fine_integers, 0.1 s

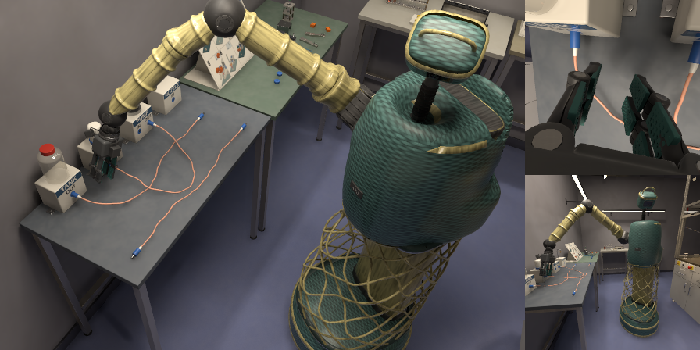R 872 -505 101, 35 11 -93, -84 -39 -37, 38. Camera 932 687 1298, -34 -59 -73, -89 45 5
87207,-50517,10098,-23783,15320,-3426,3839

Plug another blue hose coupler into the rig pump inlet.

82393,-52894,10335,-23022,17355,-3395,3839
